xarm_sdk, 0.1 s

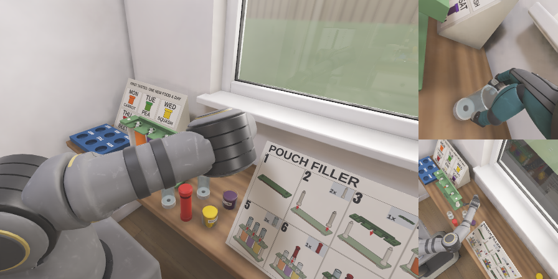R 607 89 83, 0 0 -100, 73 68 0, 47, tips 13 10 104, 18 68 105, 3 69 105. Base. Camera 59 -275 532, 70 51 -51, 61 -79 4
arm.set_servo_cartesian([606.8, 88.6, 82.7, 179.9, 0.1, 132.8])
arm.set_gripper_position(492)
arm.move_thumb(13.0, 9.7, 104.2)
arm.move_index(17.5, 68.5, 105.2)
arm.move_middle(3.3, 69.4, 105.2)
base.move(0.0, 0.0, 0.0)

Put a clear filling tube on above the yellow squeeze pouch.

arm.set_servo_cartesian([606.9, 87.9, 82.2, 179.9, 0.1, 132.8])
arm.set_gripper_position(396)
arm.move_thumb(12.9, 13.4, 104.2)
arm.move_index(17.5, 63.3, 105.2)
arm.move_middle(3.3, 64.3, 105.2)
